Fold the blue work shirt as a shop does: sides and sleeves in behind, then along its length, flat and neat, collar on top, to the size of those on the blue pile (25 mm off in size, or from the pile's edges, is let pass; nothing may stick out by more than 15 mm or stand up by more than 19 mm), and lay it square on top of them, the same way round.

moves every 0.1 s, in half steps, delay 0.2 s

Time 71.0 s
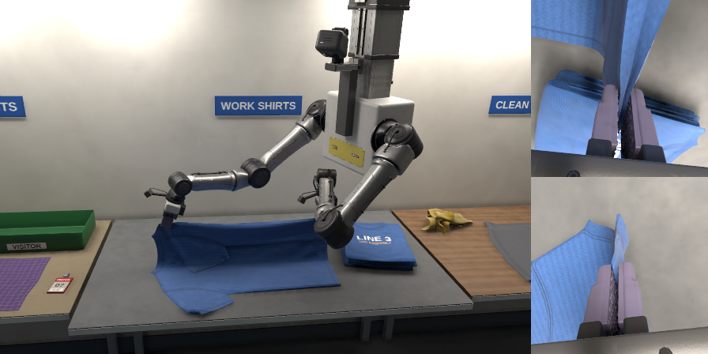C521 R409696624466594496487500599004e493657671 L562697646500600500486500599008e559665565

R496530536 L496530534
R497534542 L495534538
R495534542 L495534540
R495536540 L495536540
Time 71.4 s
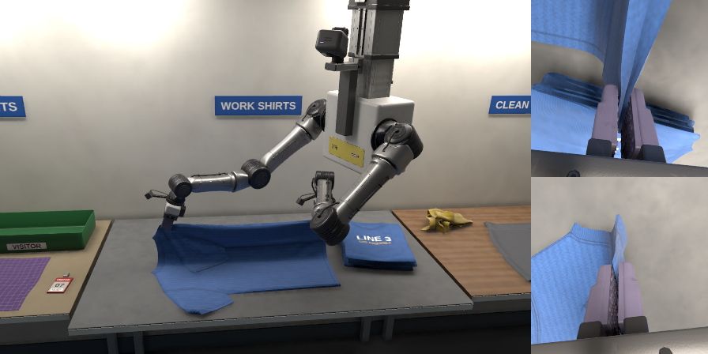C521 R408701630467594495487500599004e493659674 L562702651500600500486500599008e557665570

R493534539 L495536538500502500500
R495536542 L495536538
R495536540 L495536538
R495538540 L495538538
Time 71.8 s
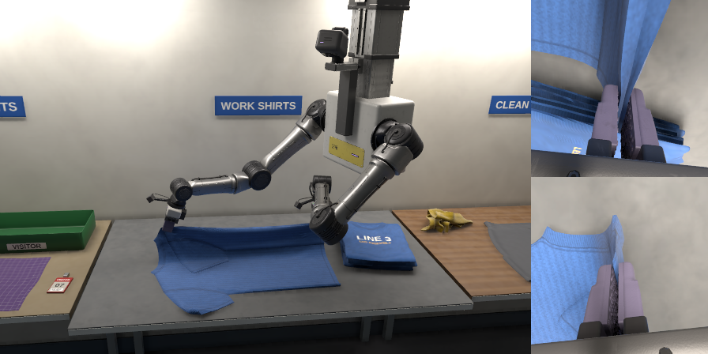C521 R406709640467594495487500599004e494663681 L560711661500600500487500599008e557669580

R495538540 L496538536e500510535
R495538538 L496538536e502510535
R495538538 L496538536e516520535
R496540536 L496538536e520522534
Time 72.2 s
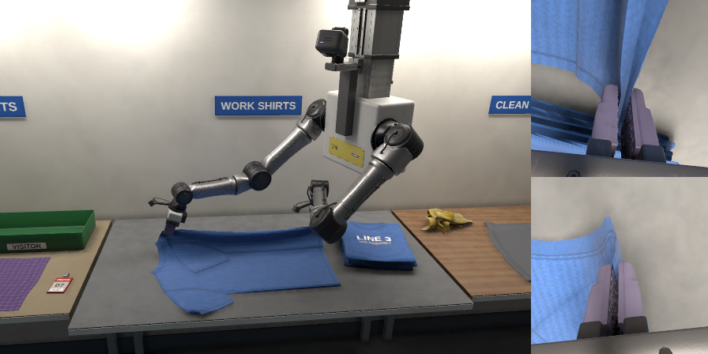C521 R406717648467594495487500599004e495665685 L559719669500600500487500599008e558672588

R496542536 L498538536
R496540534 L496538534
R494536532 L495536530
R495532528 L497530526
